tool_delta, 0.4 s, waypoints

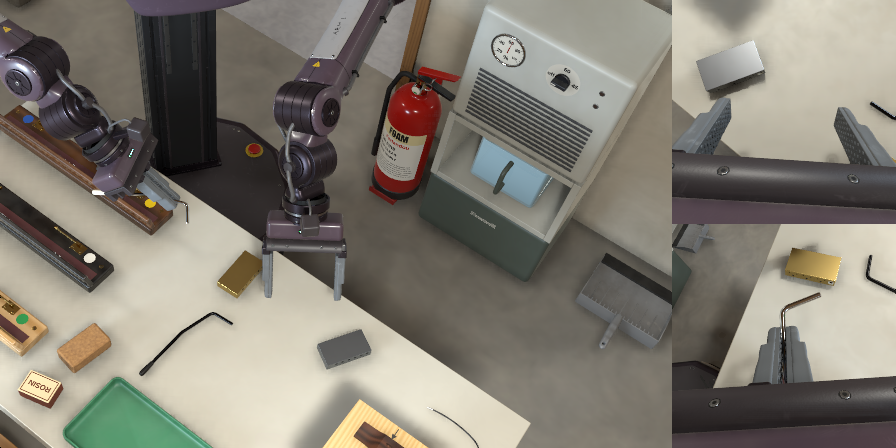R -143 1113 801, 66 74 -15, -22 0 -97, 3. L 73 1134 664, 5 85 -53, -100 7 2, 94. Camera 1208, 9 82 57, 99 -11 0

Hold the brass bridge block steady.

R500500500500500500497 L454563471477478539500
